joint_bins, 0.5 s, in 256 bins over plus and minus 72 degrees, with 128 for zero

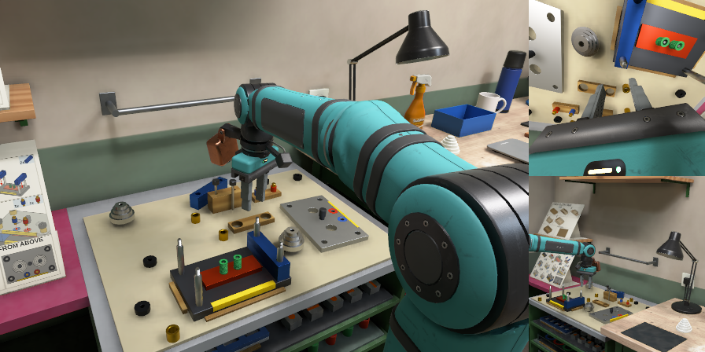R joints 30 -7 107 1 79 -35, 514 -259 142, 2 1 -100, -9 100 0, 43. Camera 8 333 601, 56 -69 -45, -77 -64 4

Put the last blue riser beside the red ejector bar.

126 147 108 130 125 63 99
